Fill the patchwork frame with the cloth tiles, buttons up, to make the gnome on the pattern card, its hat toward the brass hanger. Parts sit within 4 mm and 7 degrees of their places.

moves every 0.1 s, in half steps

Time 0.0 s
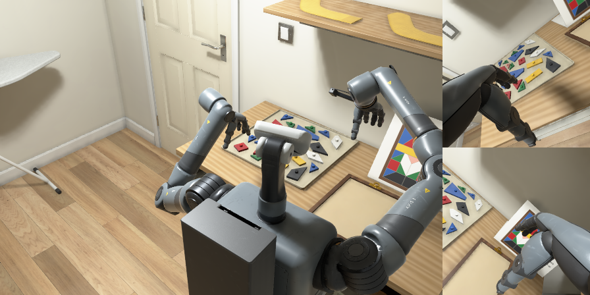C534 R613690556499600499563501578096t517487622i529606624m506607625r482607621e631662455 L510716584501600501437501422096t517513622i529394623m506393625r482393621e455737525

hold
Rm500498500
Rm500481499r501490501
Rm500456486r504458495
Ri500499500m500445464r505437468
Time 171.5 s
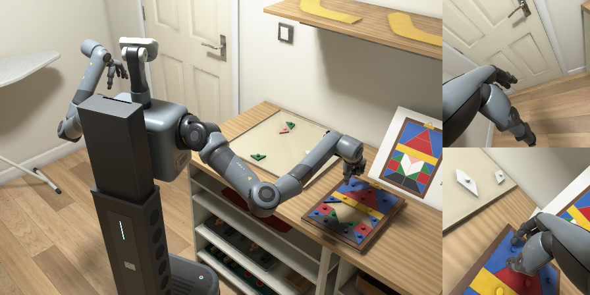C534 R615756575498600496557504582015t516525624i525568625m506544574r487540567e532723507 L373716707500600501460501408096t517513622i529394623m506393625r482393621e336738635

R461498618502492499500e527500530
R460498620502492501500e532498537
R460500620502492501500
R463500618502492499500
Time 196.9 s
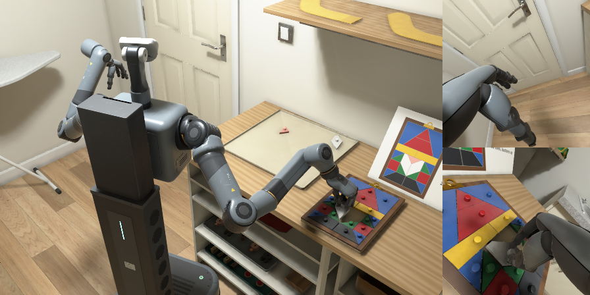C534 R604759539500600500588500452002t517531624i524556625m506544570r487540562e512730496 L373716707501600501460501408096t517513622i529394623m506393625r482393621e336738635

R504500501505498497500
R504504501507496496500
R500506500510498494500
R499506498508500494500
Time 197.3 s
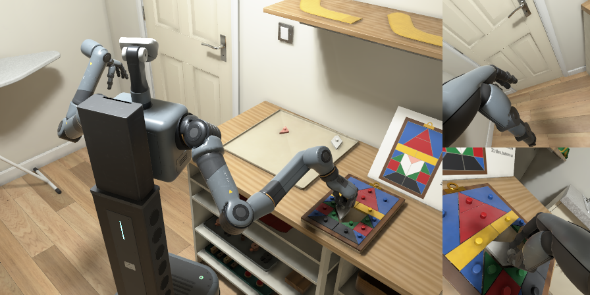C534 R605760539503600506588500453002t517531624i524556625m506544570r487540562e509732496 L373716707501600501460501408096t517513622i529394623m506393625r482393621e336738635

R499504498505500495500
R497502497
R493502494
R493502494
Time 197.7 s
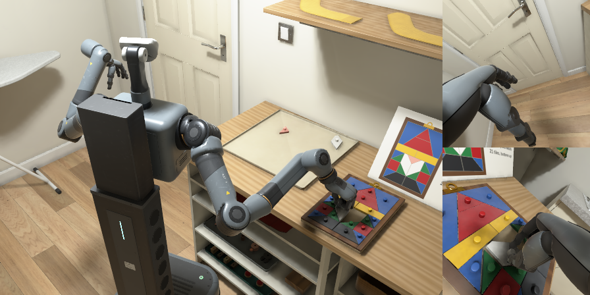C534 R604760539505600507588499453002t517531624i524556625m506544570r487540562e507733496 L373716707501600501460501408096t517513622i529394623m506393625r482393621e336738635

R497504497497500503500
R502506501492500506500
R503508505492500506500
R502508507494500507500
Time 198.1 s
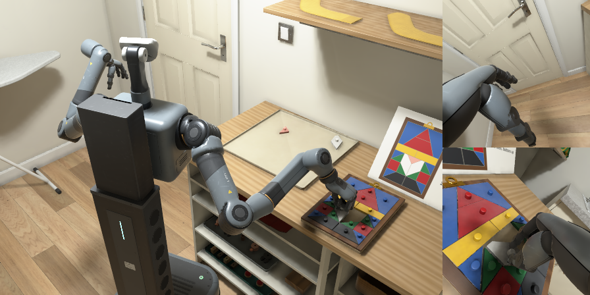C534 R604762539502600504588500453002t517531624i524556625m506544570r487540562e509732496 L373716707501600501460501408096t517513622i529394623m506393625r482393621e336738635

R501506504495500505500
R501506504495500503500
R499504502
hold
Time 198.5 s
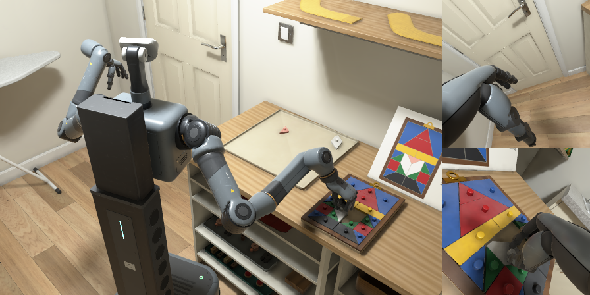C534 R604763539499600500588501453002t517531624i524556625m506544570r487540562e511731497 L373716707501600501460501408096t517513622i529394623m506393625r482393621e336738635

hold
Rt501503499i500497499
R500498500t500501500i500499500
R500496500t500499500i500501500
Rt500498500i500501500
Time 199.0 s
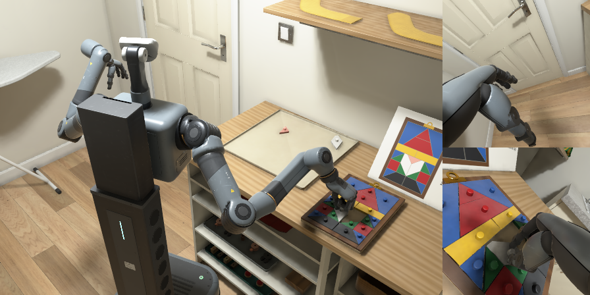C534 R604763539499600500588501453003t516531624i524557625m506544570r487540562e511731497 L373716707501600501460501408096t517513622i529394623m506393625r482393621e336738635

R500496500t500498500i500502500
R500496500t500497500i500503500
R500490500t500494500i501508500m500500501r500500501
R499484502i501509500m500500503r500500503
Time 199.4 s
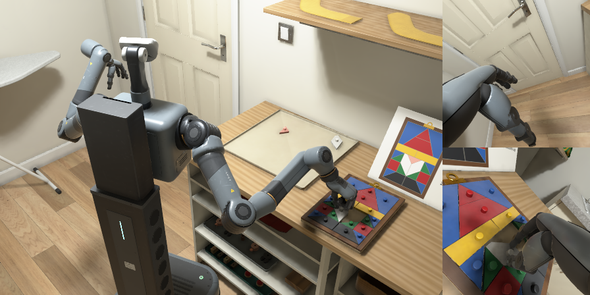C534 R604762539499600500588501453009t516527624i525561625m506544570r487540562e511731497 L373716707501600501460501408096t517513622i529394623m506393625r482393621e336738635

R502474509500498500500t501498500m500500504r500500504e511490499
R504468518500496500500e518486501
R507476543500488500500m500500502e529490510
R512488571500482500500r500500501e539494518
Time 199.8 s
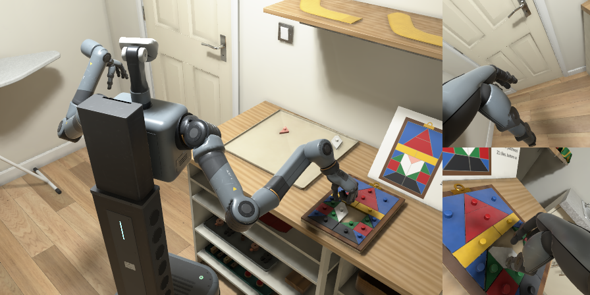C534 R604756542499600500589501455014t517525624i525568625m506544574r487540566e515729497 L373716707501600501460501408096t517513622i529394623m506393625r482393621e336738635

R518496598500476500500e552494530
R519500615500470500500e558494540
R520500621501468498500e561490545
R519498623501468498500e561488549
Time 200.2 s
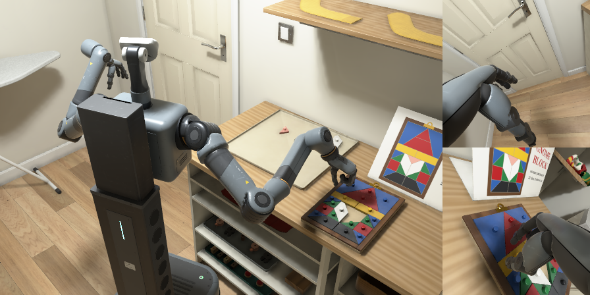C534 R608756565499600500597501474014t517525624i525568625m506544575r487540567e527727506 L373716707501600501460501408096t517513622i529394623m506393625r482393621e336738635

R519498623502468501500e560486555
R521498623502468501500e558484561
R521500623502468499500e553486566
R522500622501468498500e550484571
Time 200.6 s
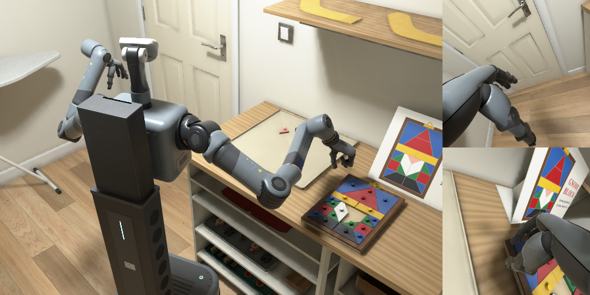C534 R613756595499600500600501501014t517525624i525568625m506544575r487540567e541724519 L373716707500600501460501408096t517513622i529394623m506393625r482393621e336738635

R522498622501468498500e546484576
R521498623502468499500e541488581
R519500623502468499500
R519500623502468499500
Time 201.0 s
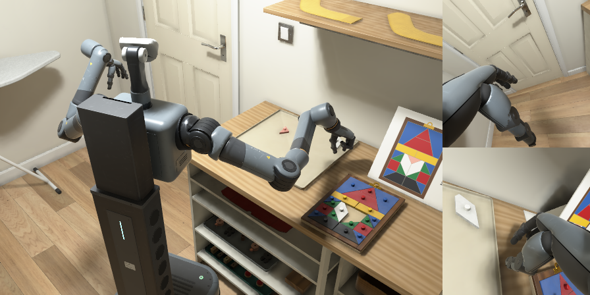C534 R618756621499600499597501524014t517525624i525568625m506544575r487540567e550721537 L373716707500600501460501408096t517513622i529394623m506393625r482393621e336738635

R521502625502468499500
R519506623502468499500
R517514610502472499500
R512522588502478499500
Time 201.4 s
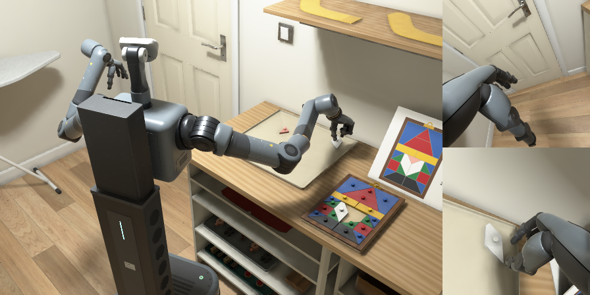C534 R622757647499600499589501545014t517525624i525568625m506544575r487540567e552721560 L373716707500600501460501408096t517513622i529394623m506393625r482393621e336738635

R508522558502486499500
R503518530502492499500
R501512511
R499506502
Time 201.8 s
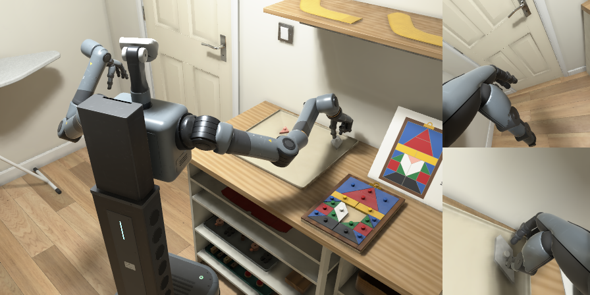C534 R623761655500600500586500551014t517525624i525568625m506544575r487540567e551721568 L373716707501600501460501408096t517513622i529394623m506393625r482393621e336738635

hold
hold
R500512500t500504500i500496500
R500524500t499506500i499493500
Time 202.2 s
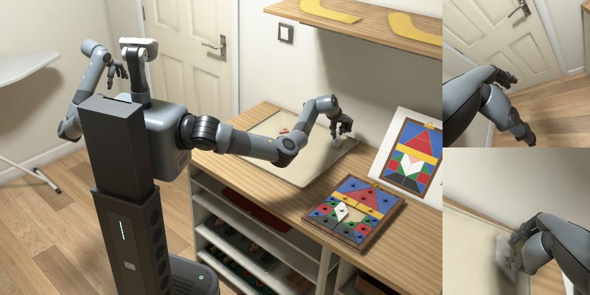C534 R623761655500600500586500551014t517525624i525568625m506544575r487540567e551722568 L373716707501600501460501408096t517513622i529394623m506393625r482393621e336738635

R500526500
R500520500t500505500i500493500
Rt500505500i499493500
Rt500505500i499493500
